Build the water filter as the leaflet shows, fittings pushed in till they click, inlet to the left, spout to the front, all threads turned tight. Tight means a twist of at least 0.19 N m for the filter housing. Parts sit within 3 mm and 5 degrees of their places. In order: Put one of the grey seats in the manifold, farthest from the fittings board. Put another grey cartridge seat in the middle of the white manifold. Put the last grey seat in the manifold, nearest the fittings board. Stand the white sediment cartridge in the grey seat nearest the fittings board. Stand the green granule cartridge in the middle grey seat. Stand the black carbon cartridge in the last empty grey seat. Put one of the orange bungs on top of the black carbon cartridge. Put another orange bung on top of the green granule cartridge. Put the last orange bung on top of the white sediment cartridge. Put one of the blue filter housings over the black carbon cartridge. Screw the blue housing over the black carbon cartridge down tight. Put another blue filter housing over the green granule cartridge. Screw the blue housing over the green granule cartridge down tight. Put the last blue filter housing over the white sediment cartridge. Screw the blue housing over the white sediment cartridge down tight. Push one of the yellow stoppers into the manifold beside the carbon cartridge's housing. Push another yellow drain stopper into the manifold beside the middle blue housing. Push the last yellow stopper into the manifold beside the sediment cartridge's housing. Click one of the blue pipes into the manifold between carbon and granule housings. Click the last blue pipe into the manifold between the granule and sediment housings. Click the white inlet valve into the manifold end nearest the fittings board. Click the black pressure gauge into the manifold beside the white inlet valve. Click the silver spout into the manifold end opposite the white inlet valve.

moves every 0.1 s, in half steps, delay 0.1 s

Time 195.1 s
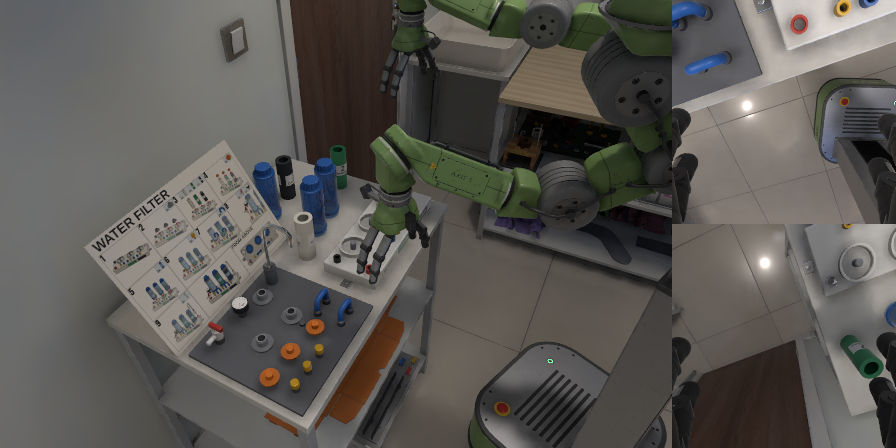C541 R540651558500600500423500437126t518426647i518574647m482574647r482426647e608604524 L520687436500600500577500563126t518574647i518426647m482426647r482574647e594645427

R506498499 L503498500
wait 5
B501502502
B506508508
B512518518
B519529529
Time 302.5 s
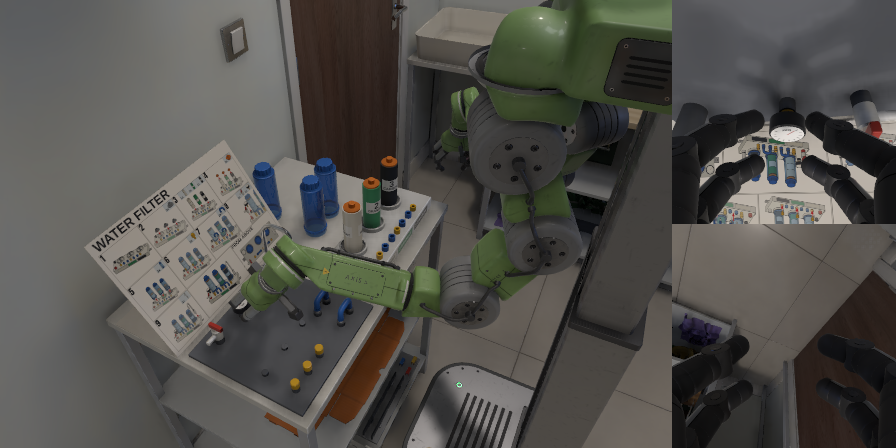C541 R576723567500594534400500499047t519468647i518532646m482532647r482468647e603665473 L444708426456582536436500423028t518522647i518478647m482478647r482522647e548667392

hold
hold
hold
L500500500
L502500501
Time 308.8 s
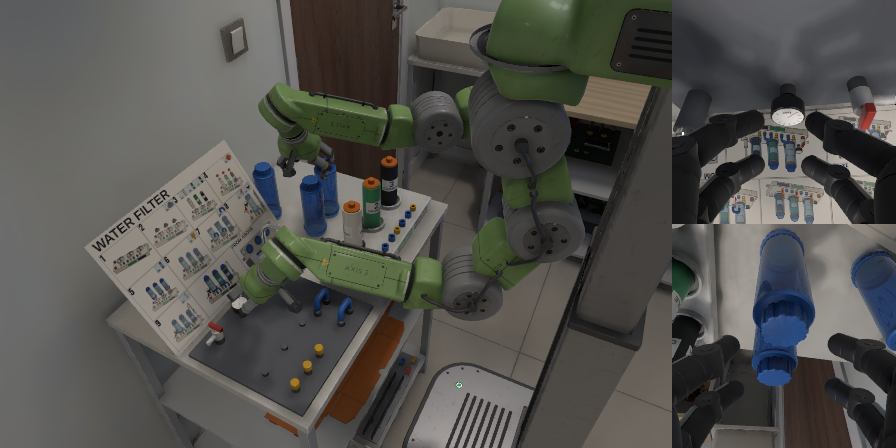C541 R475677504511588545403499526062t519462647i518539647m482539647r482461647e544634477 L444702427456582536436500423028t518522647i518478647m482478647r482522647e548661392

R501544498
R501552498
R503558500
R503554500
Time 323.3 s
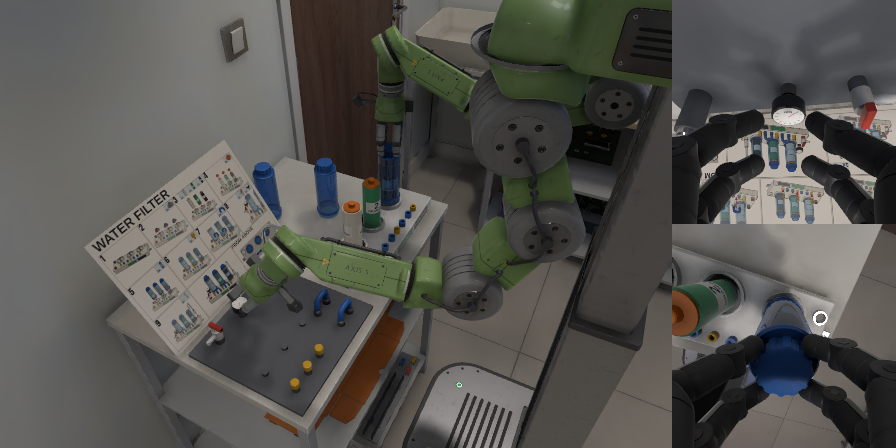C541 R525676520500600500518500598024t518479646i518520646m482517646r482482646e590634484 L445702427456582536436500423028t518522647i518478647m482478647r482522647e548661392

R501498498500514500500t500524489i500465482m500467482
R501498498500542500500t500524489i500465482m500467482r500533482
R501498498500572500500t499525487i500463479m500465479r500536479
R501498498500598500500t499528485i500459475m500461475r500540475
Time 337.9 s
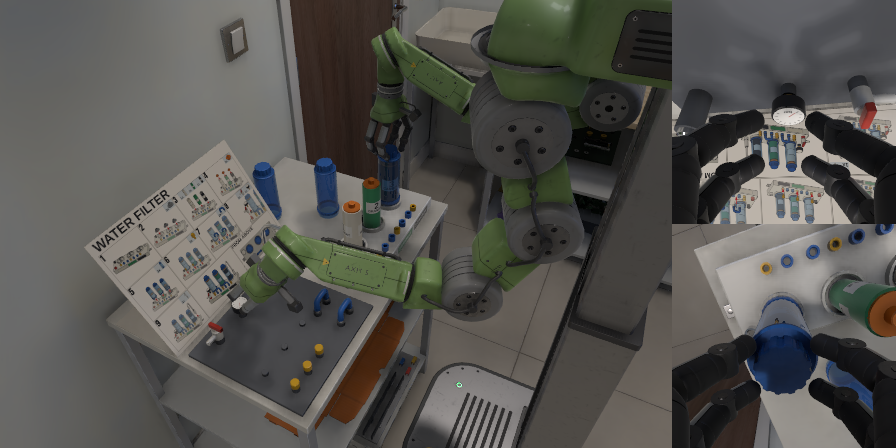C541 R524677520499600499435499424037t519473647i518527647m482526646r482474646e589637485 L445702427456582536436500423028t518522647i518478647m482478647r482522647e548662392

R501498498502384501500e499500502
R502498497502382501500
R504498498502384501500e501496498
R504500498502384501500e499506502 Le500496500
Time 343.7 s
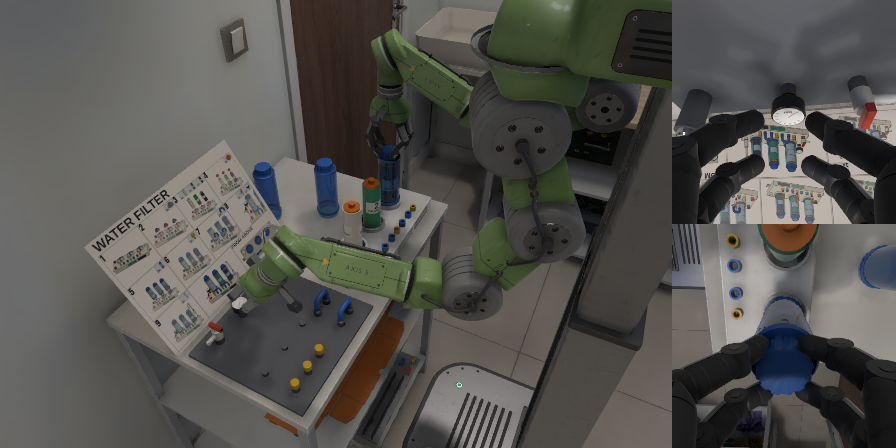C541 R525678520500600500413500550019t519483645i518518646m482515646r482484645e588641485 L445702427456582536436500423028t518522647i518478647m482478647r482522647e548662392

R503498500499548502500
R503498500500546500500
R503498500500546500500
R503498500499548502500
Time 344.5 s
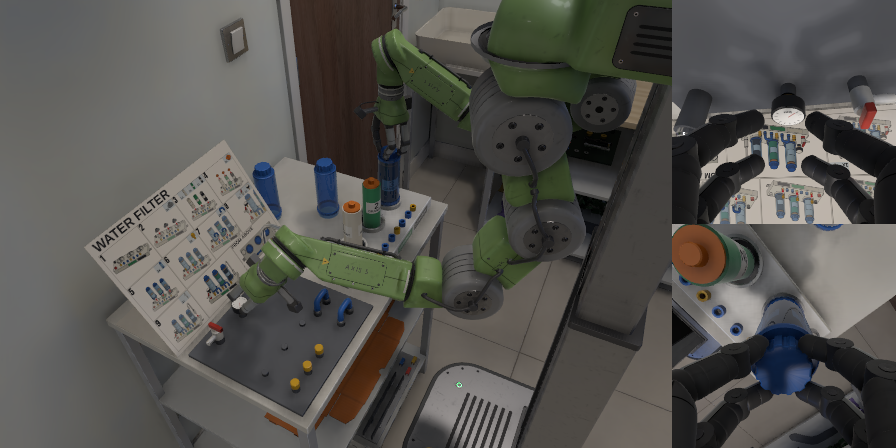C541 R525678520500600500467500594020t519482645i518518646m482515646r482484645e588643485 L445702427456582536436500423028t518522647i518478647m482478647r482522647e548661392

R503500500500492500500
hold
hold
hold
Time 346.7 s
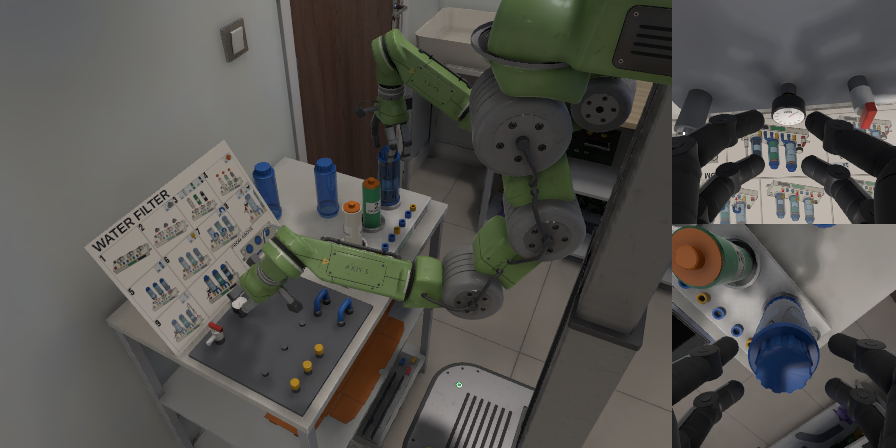C541 R525677520500600500467500594063t518461646i518539647m482539647r482461646e588643485 L445702427456582536436500423028t518522647i518478647m482478647r482522647e548661392

R484478500503460493500
R472478500506444489500
R463480498509436489500
R458482498510432490500
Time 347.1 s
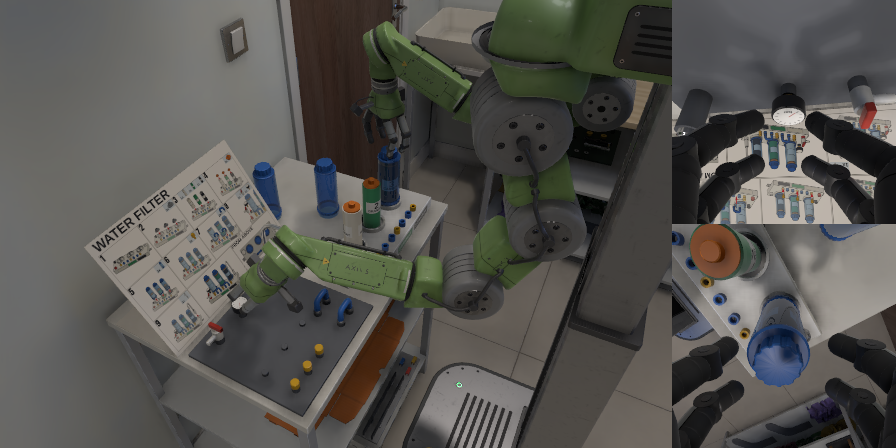C541 R522673520504600503444500583063t518461646i518539647m482539647r482461646e584636486 L445702427456582536436499423028t518522647i518478647m482478647r482522647e548661392

R458484498512432492500
R458486498512434494500
R461490497514434496500
R463494498514434496500
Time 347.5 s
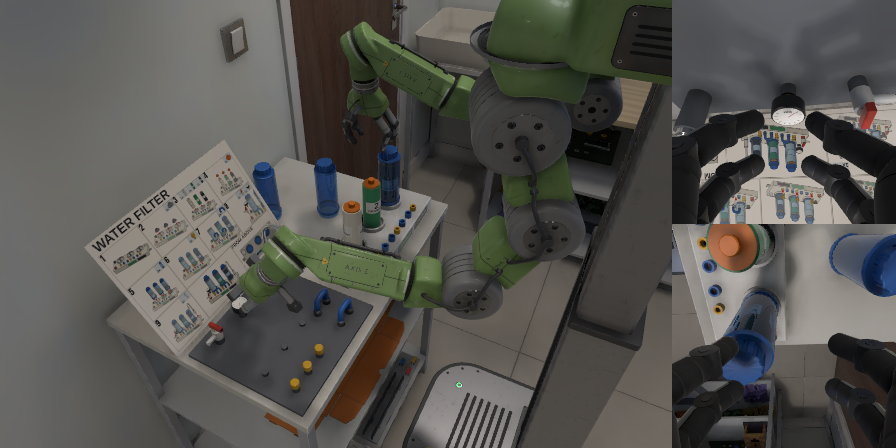C541 R512670520507599514411500546063t518461646i518539647m482539647r482461646e577631486 L444702427456582536436499423028t518522647i518478647m482478647r482522647e548661392

R463496498514432498500
R463496498514432501500
R466500498515434504500e508512493
R468502498515434504500e515510491
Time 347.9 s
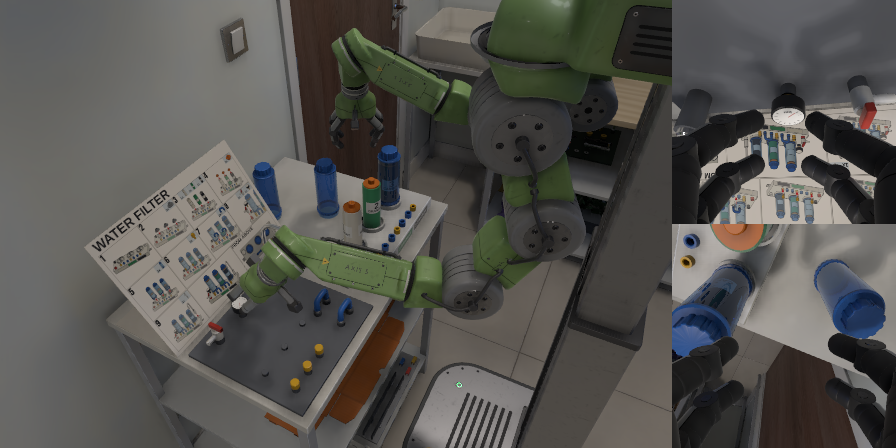C541 R503669521499596527400500497063t518461646i518539647m482539647r482461646e575633485 L445702427456582536436500423028t518522647i518478647m482478647r482522647e548661392

R472504500513434506500
R472504500514432508500
R473508502513432510500
R475510503511434512500
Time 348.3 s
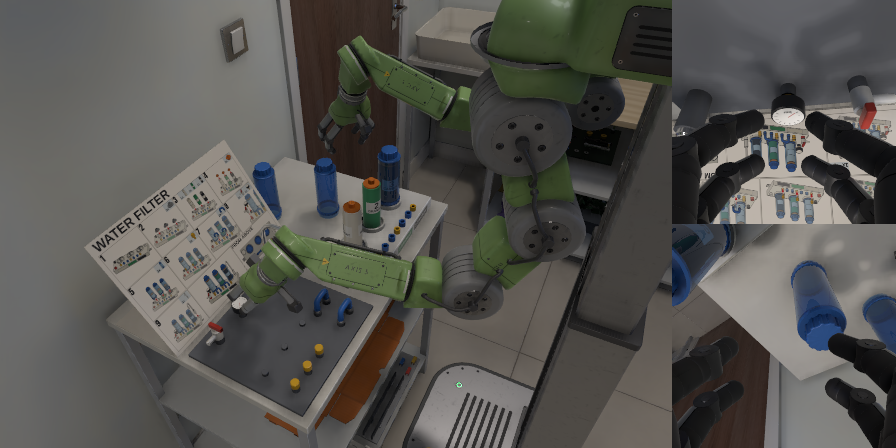C541 R496670521481593532414500449062t518461646i518539647m482539647r482461646e578636483 L445702427456582536436500423028t518522647i518478647m482478647r482522647e548661392

R475512503510436510500
R473520504508450509500
R468526508504472508500
R471526508
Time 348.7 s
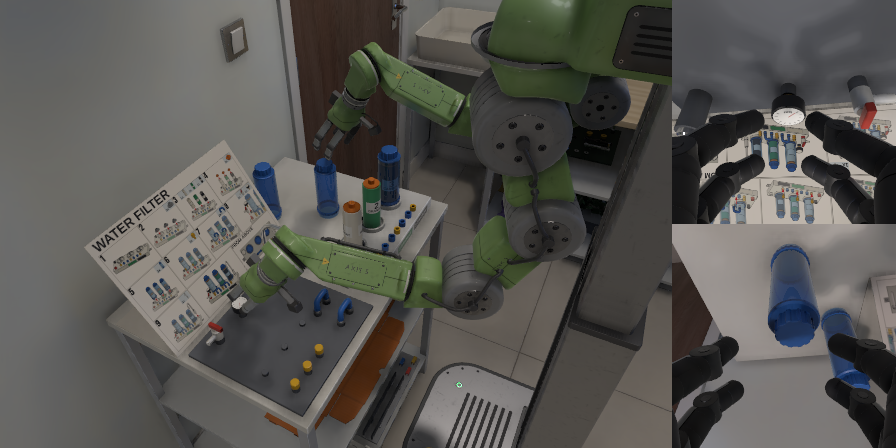C541 R489673521462589525445500417062t518461646i518539647m482539647r482461646e582641483 L445702427456582536436500423028t518522647i518478647m482478647r482522647e548661392

R482520506499498502500
R492512504
hold
hold
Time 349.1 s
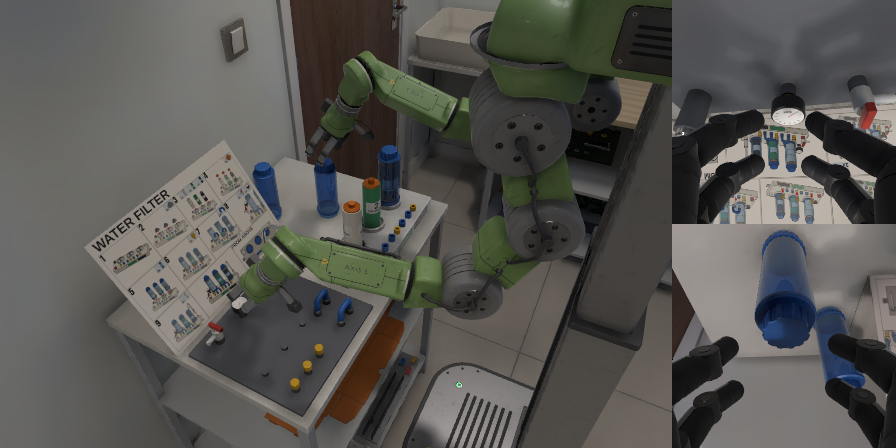C541 R484677523460588524449500414062t518461646i518539647m482539647r482461646e580642485 L444702427456582536436500423028t518522647i518478647m482478647r482522647e548661392

hold
hold
R503512500
R502528497
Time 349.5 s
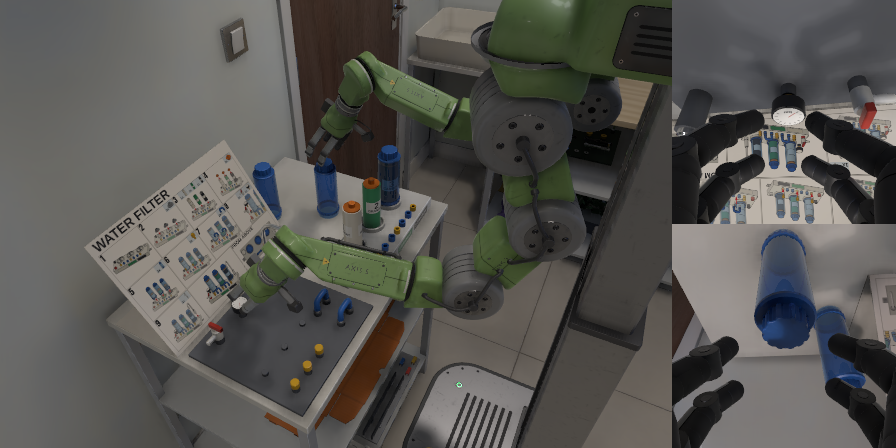C541 R484677523459588524449499414062t518461646i518539647m482539647r482461646e580643485 L445702427456582536436500423028t518522647i518478647m482478647r482522647e548661392

R502542497501498498500
R502552497
R504556498502498501500
R503552500
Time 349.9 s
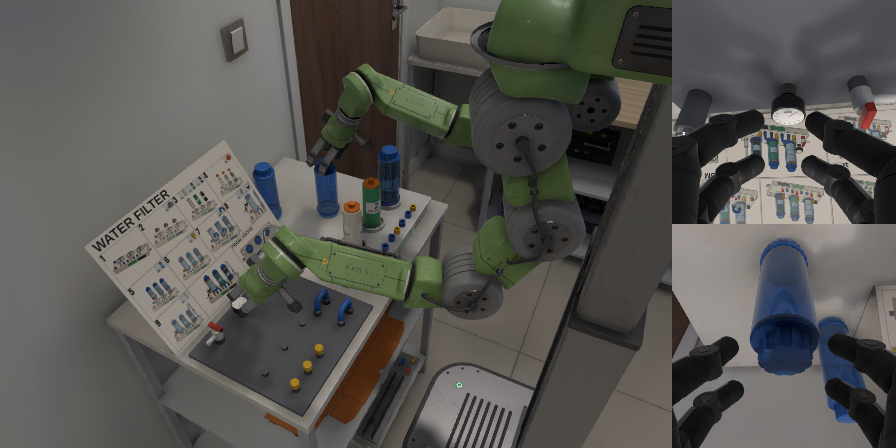C541 R484686522460589524449500414062t518461646i518539647m482539647r482461646e581645484 L444702427456582536436500423028t518522647i518478647m482478647r482522647e548661392

R503540500
R503526500
R503512500
hold
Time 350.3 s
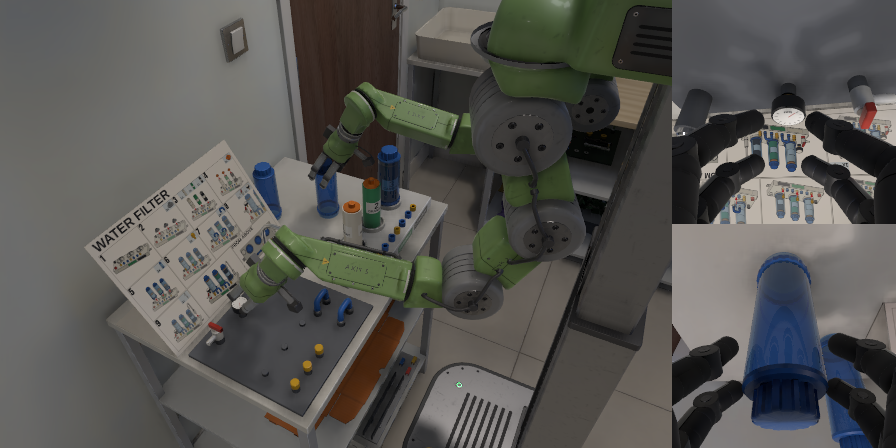C541 R484695522460588524450500414062t518461646i518539647m482539647r482461646e582648484 L445702427456582536436500423028t518522647i518478647m482478647r482522647e548661392

hold
Rt500503500i500497500m500497500r500503500
Rt500505500i500495500m500495500r500505500
Ri500495500m500495500
Rt500505500i500495500m500495500r500505500
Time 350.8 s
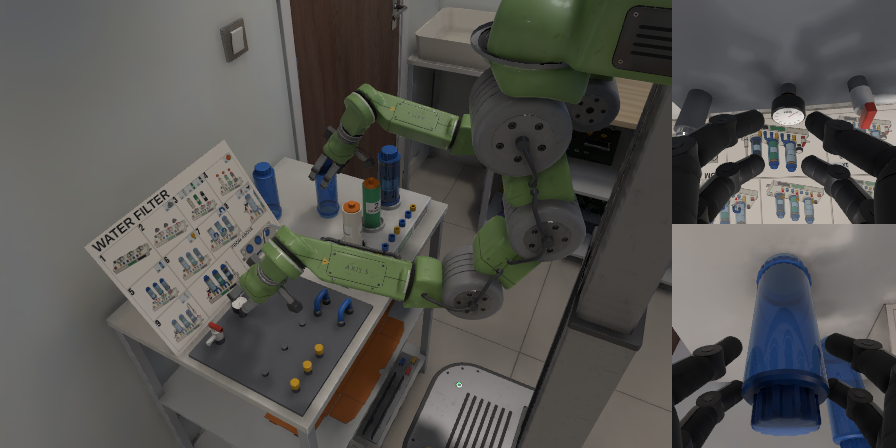C541 R484695522459588524450500413056t518464646i518536647m482536647r482464646e582648484 L445702427456582536436500423028t518522647i518478647m482478647r482522647e548661392

Rt500504500i500495500m500495500r500505500
Rt500504500i500495500m500495500r500505500
Rt500504500i500495500m500495500r500504500
Rt500500501i500499500m500499500r500500501
Rt500506499i500490498m500490498r500510498
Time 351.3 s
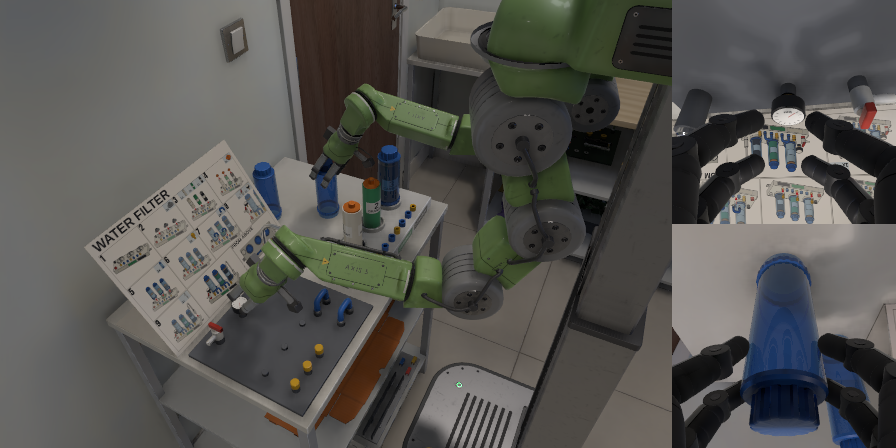C541 R484695522459588524450500413047t518469646i518532647m482531647r482468646e582648484 L445702427456582536436500423028t518522647i518478647m482478647r482522647e548661392

Rt500513497i500480495m500480495r500520495
R503498500t500518494i500474491m500474491r500527491
R503486500i500475492m500475492
R503470500500502500500r500525492
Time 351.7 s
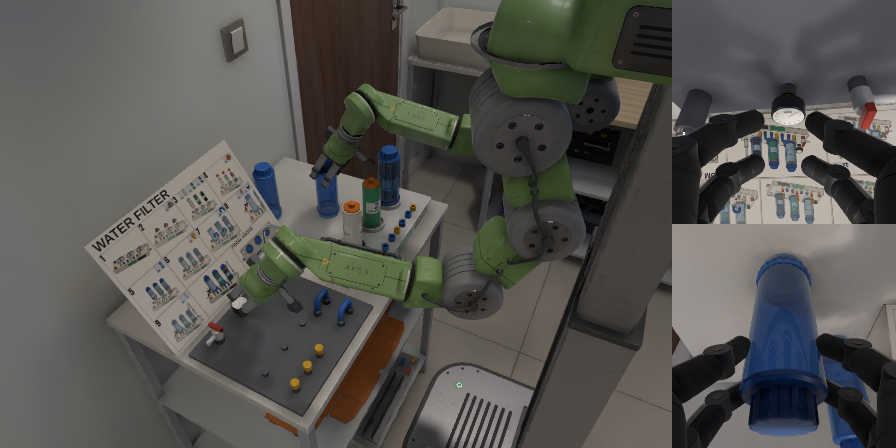C541 R484695522460588524450500414043t518470646i518530646m482529646r482470646e583648484 L445702427456582536436500423028t518522647i518478647m482478647r482522647e548661392

R511444493500506500500t500516495e500478497 Le500502500
R520420485498508499500
R529404477498508499500
R535398472498510499500
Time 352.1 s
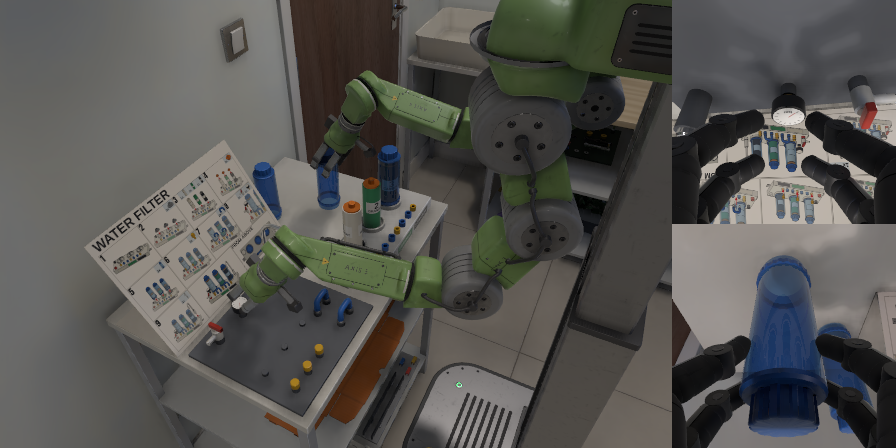C541 R486685521461588525447500415043t519471646i518530646m482529646r482470646e583645483 L444702427456582536436500423028t518522647i518478647m482478647r482522647e548661392

R539398470500510497500
R541400468500510497500
R544402464500510497500e502474491
R549406457497512498500e499484492
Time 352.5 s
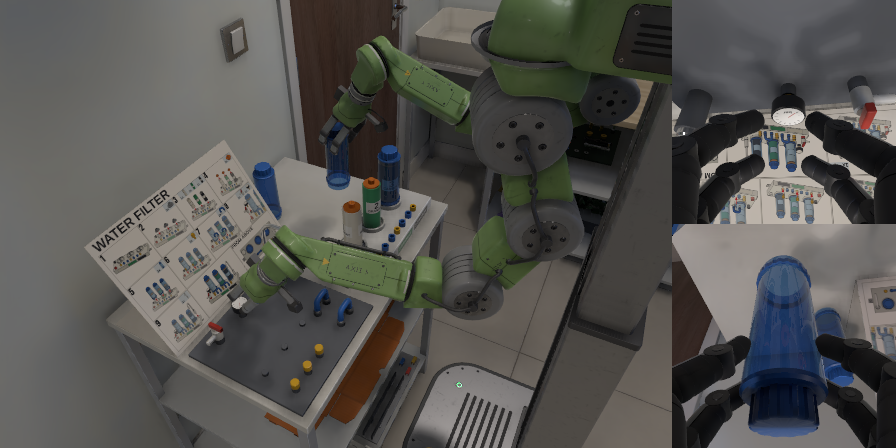C541 R495661514463589528440500420043t519471646i518530646m482529646r482470646e586637481 L445702427456582536436500423028t518522647i518478647m482478647r482522647e548661392

R557418451497512498500e505488491
R562438445498514496500e514488488
R560468448498514496500e522496489
R551494456498512496500e522508492 Le500494500
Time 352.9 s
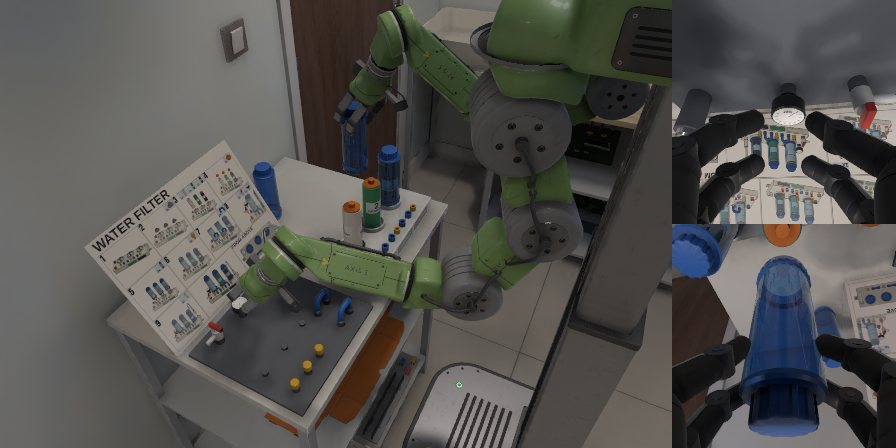C541 R506645503467589530433500426043t519471646i518529646m482529646r482470646e590636478 L444702427456582536436500423028t518522647i518478647m482478647r482522647e548662392

R534510471498508496500
R517516485498506499500
hold
hold
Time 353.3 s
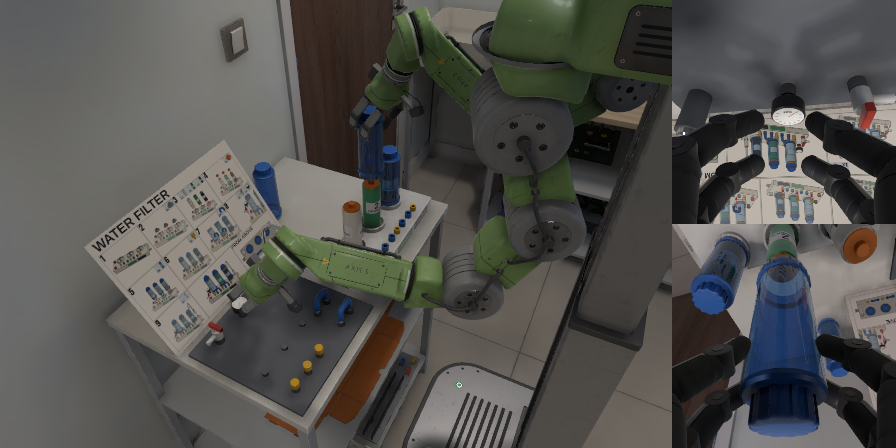C541 R512647498469590531429500429043t519471646i518529646m482529646r482470646e592638478 L445702427456582536436500423028t518522647i518478647m482478647r482522647e548661392

R503500500500500497500
hold
hold
R504500498502500501500
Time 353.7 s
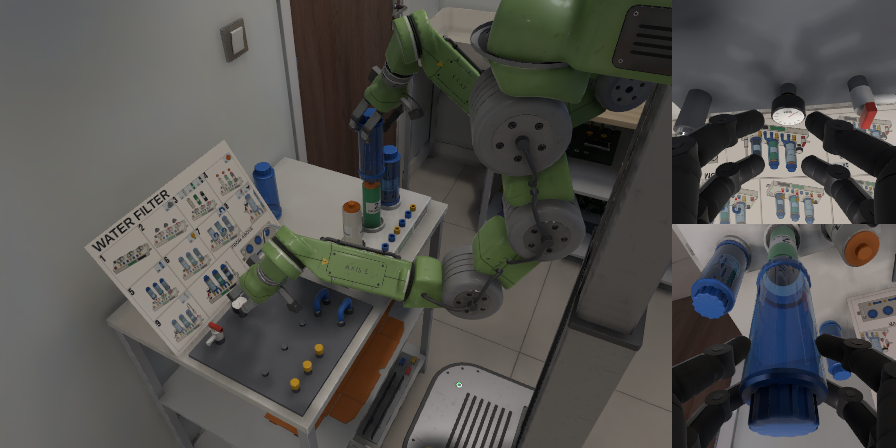C541 R512648498470590531429500430043t519471646i518529646m482529646r482470646e592638478 L444702427456582536436500423028t518522647i518478647m482478647r482522647e548661392

R503504500503500502500
R503512500505500504500
R503520500
R503524500
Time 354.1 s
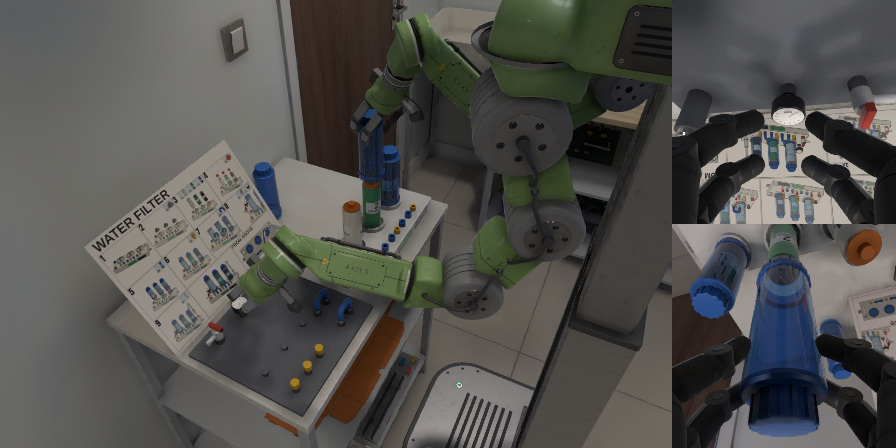C541 R512649498469589533429501430043t519471646i518529646m482529646r482470646e593640478 L445702427456582536436500423028t518522647i518478647m482478647r482522647e548661392

R503526500
R503528500
R503534500
R503546500
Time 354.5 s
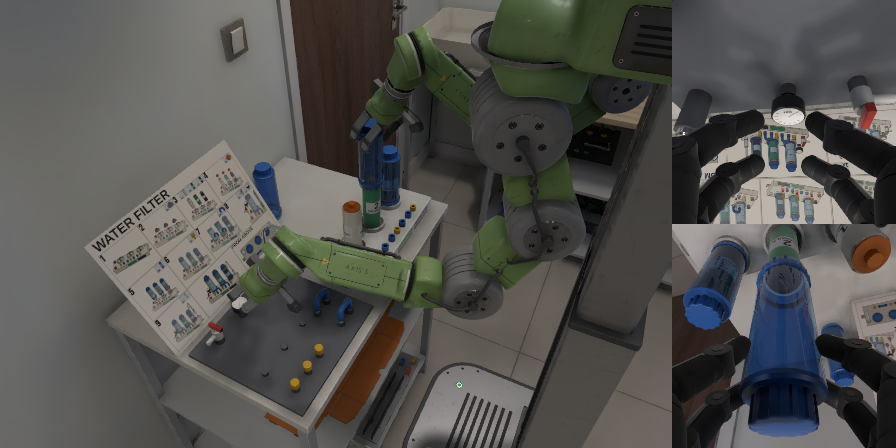C541 R512655498469589533429501430043t519471646i518529646m482529646r482470646e595644478 L445702427456582536436500423028t518522647i518478647m482478647r482522647e548661392

R503558500
R501564498
R503566500
R504564498
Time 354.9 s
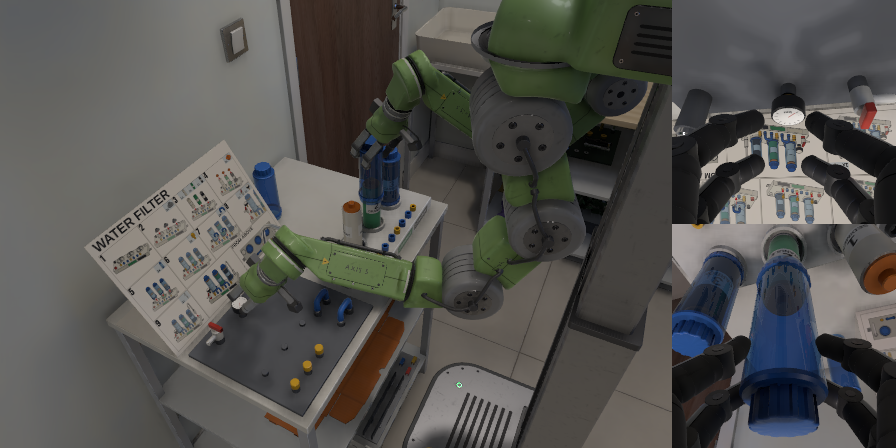C541 R512667498469589533429501430043t519471646i518529646m482529646r482470646e598651478 L445702427456582536436500423028t518522647i518478647m482478647r482522647e548661392

R504560498
R503548500
R503536500
R503526500
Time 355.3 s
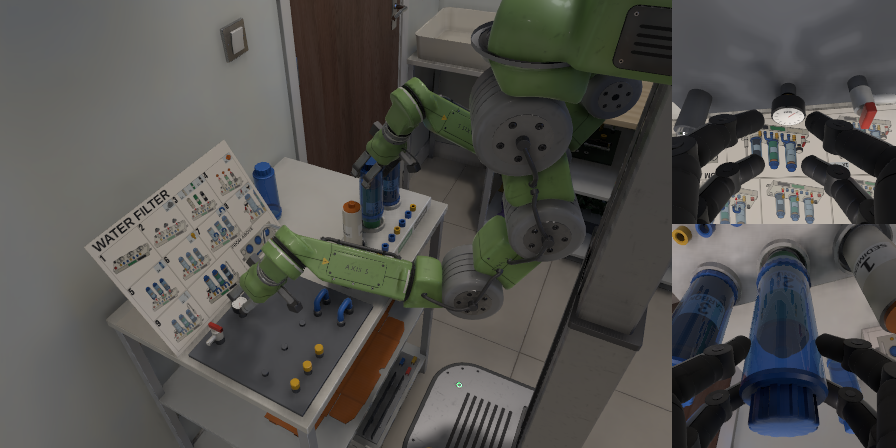C541 R512680498469589533429501430043t519471646i518530646m482529646r482470646e602656478 L445702427456582536436500423028t518522647i518478647m482478647r482522647e548661392

R503518500
R503510500
hold
hold
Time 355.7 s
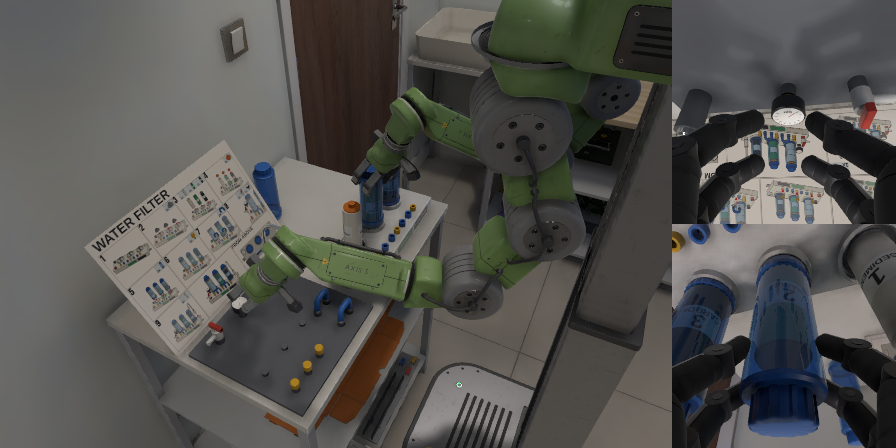C541 R512684498469589533429501430043t519471646i518529646m482529646r482470646e603658478 L445702427456582536436500423028t518522647i518478647m482478647r482522647e548661392

R501500498500518500500
R500500497500538500500
R498500496500556500500
R498500496499568502500
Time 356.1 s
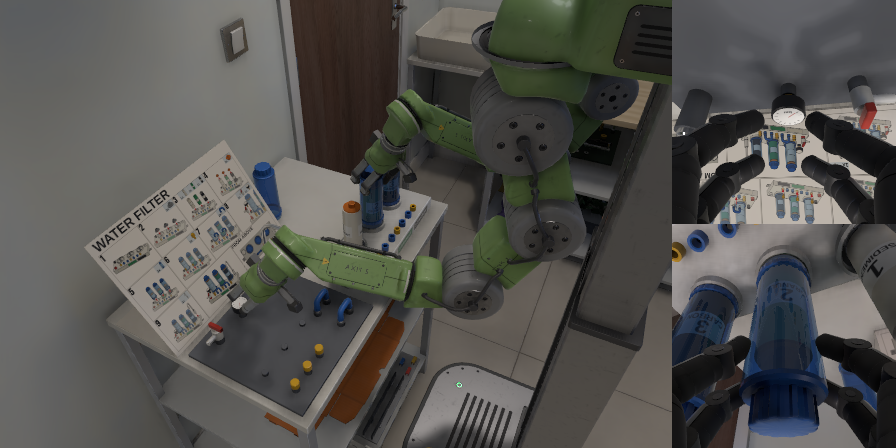C541 R512684498473589537420501440043t519471646i518529646m482529646r482470646e600657478 L445702427456582536436499423028t518522647i518478647m482478647r482522647e548661392

R497502498499572502500
R497500498500572500500
R498500499500562500500
R498500499500548500500e461472497 Le500502500
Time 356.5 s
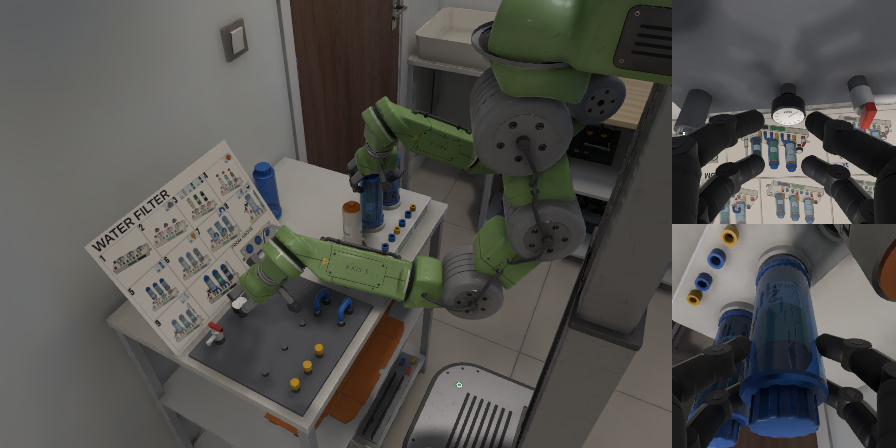C541 R512685498497589546400501492043t518471646i518529646m482529646r482470646e585653476 L445702427456582536436499423028t518522647i518478647m482478647r482522647e548661392

R500500500499526502500
hold
hold
R503500500500500500500
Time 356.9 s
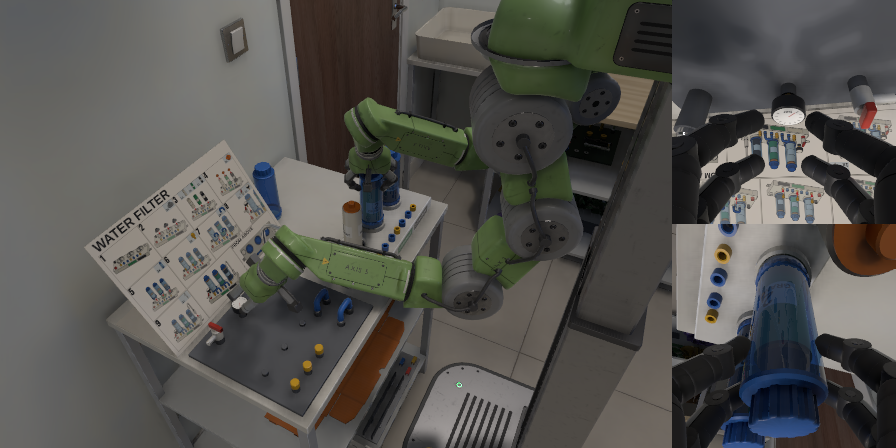C541 R512685498504589545400500509043t518471646i518529646m482529646r482470646e583651476 L445702427456582536436499423028t518522647i518478647m482478647r482522647e548661392

hold
hold
R503498500
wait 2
Ri501476492m501476492r501525492
Rt500514496i501479494m501480494r501521494
R503500500t500506499i500491498m500491498r500509498
Rt500499500i500501500m500500501r500500501
R501500498t500499500m500501500r500499500
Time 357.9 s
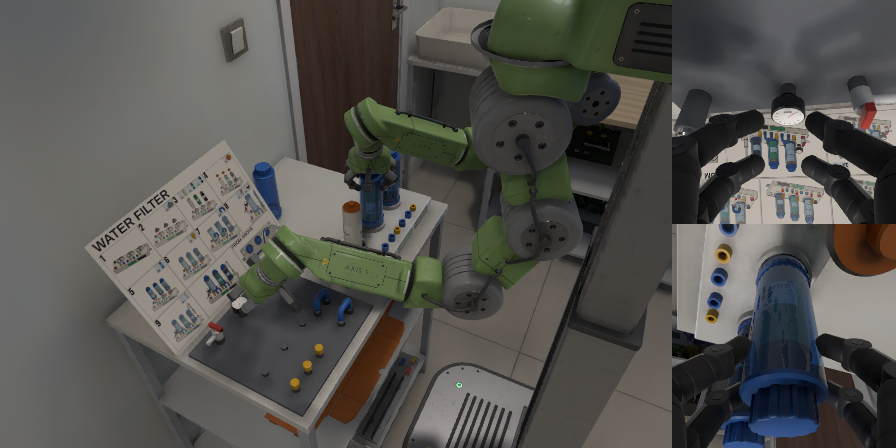C541 R512684498504589545400500509044t519470646i518530646m482530646r482469646e583651476 L445702427456582536436500423028t518522647i518478647m482478647r482522647e548661392

Rt500498500i500501500m500501500r500499500
Rt500498500i500502500m500502500r500498500
Rt500496500i500504500m500503500r500497500
Rt500497500i500503500m500503500r500497500
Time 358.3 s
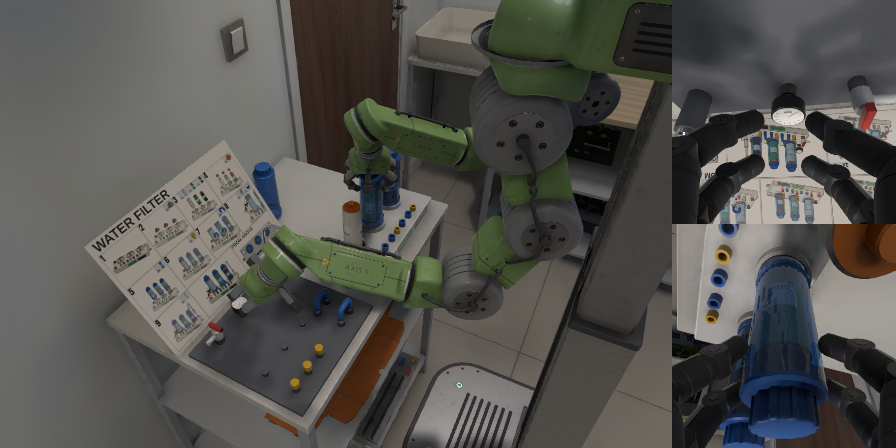C541 R512685497505589545400500509049t519467646i518532646m482532647r482467647e583651476 L445702427456582536436500423028t518522647i518478647m482478647r482522647e548661392

Rm500503500
Ri500501500
Ri500501500
Rt500499500
R504498501500498500500i500501500e503490500 Le500502500
R504498501496478499500
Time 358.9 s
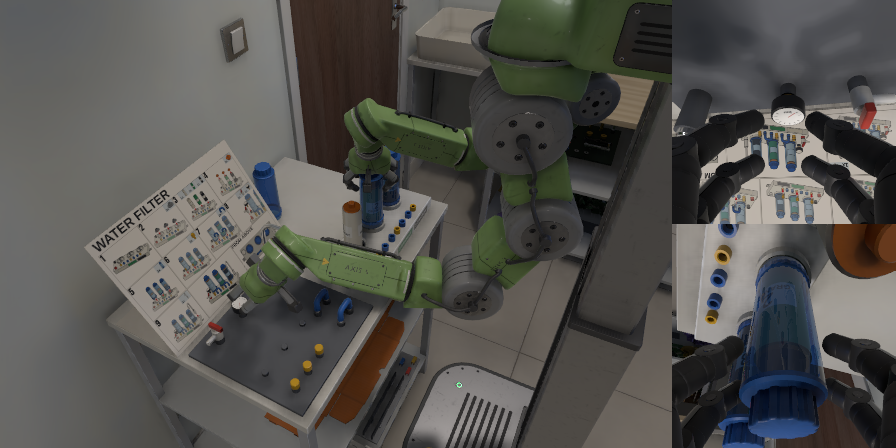C541 R512684498504589545400500509055t519464646i518535646m482535647r482465646e583650476 L444702427456582536436500423028t518522647i518478647m482478647r482522647e548661392

R506498502493452499500
R507494503487424497500
R509490505479402494500
R508486506476394488500
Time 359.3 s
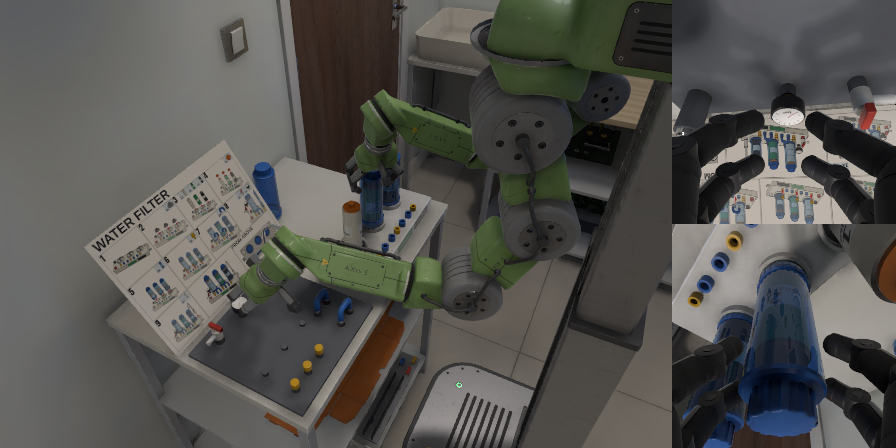C541 R512684498489592536406501467056t519464646i518536646m482536647r482464646e590652477 L444702427456582536436500423028t518522647i518478647m482478647r482522647e548661392

R503484505478392483500
R499482504480390477500
R498482506486390473500
R498482503491390473500
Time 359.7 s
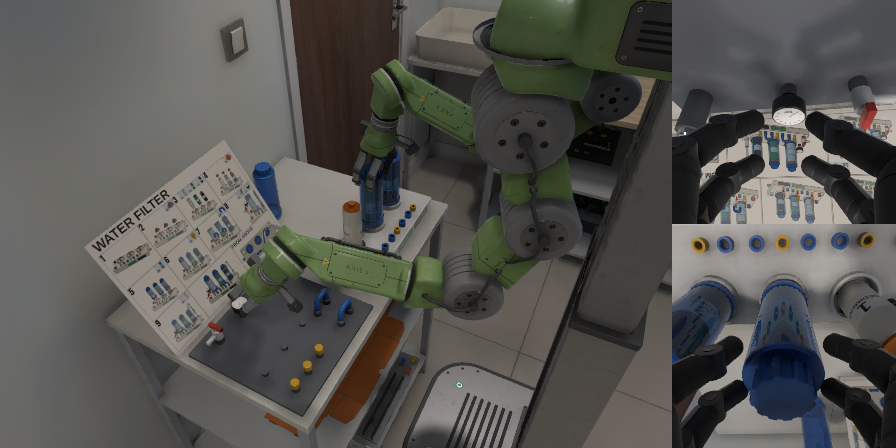C541 R512681498484598508459501409056t519464646i518536646m482536647r482464646e593649479 L445702427456582536436500423028t518522647i518478647m482478647r482522647e548661392

R499484502497390475500
R500484500501392483500
R503486500503390490500
R504488498504390495500e492478501
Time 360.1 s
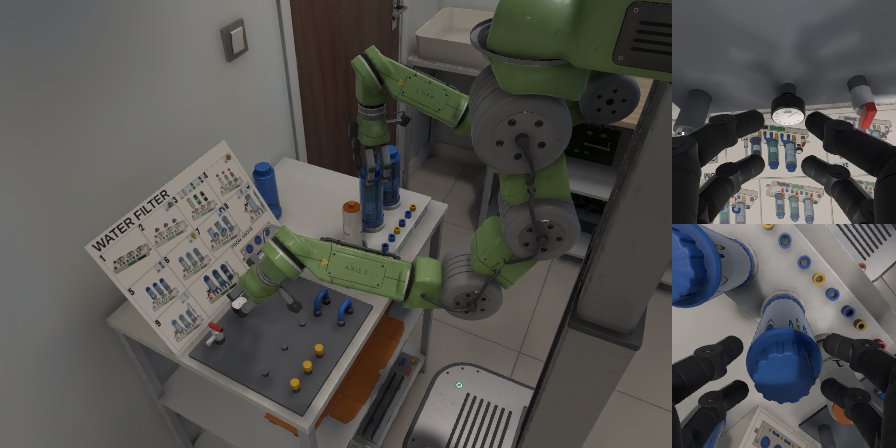C541 R512677498499600499547499412056t519464646i518536646m482536647r482464646e585636482 L444702427456582536436500423028t518522647i518478647m482478647r482522647e548661392

R503490500503390500500e496496499
R500494500500390500500e497502500
R500498500500390500500
R503500500500390500500e500496500
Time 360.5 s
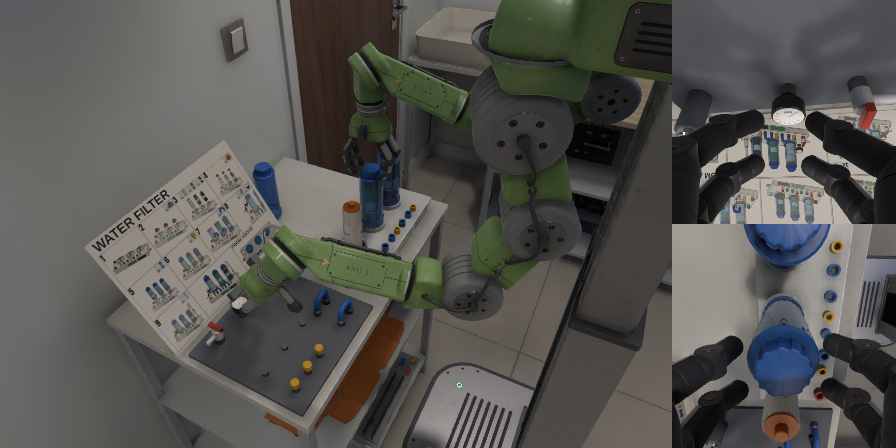C541 R512676498500600500596500474056t519464646i518536646m482536647r482464646e584634482 L445702427456582536436500423028t518522647i518478647m482478647r482522647e548661392

R503500500500390500500e500502500
R503498500499390502500e500504500
R503498500499390502500e500502500
R503500500502390501500e500502500 Le500494500
